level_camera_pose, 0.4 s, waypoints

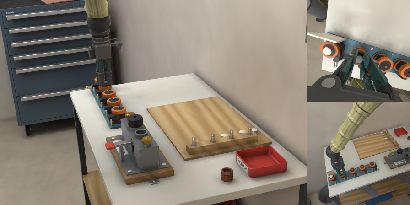R -224 610 1762, 0 100 0, 28 0 -96, 18. Camera 686, -2 38 93, 100 6 0
R444652690500600500528500404018

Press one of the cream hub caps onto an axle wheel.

R444656690499600500529500404000
